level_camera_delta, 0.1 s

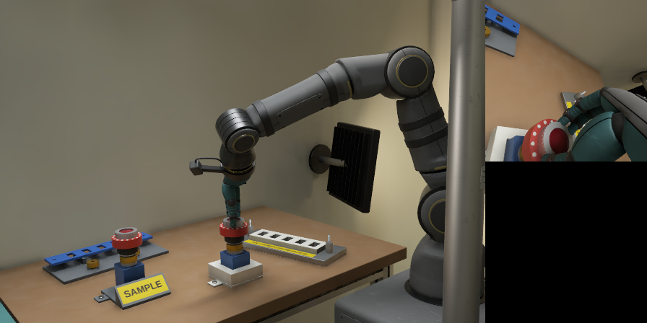R -31 301 1015, 0 100 -1, -4 1 100, 33, tips 13 15 104, 18 61 105, 3 61 105. Base. Camera 428, -1 18 98, 100 4 0

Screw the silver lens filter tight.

R501501500501563500485t502516497i499490498m500495499 B500500500
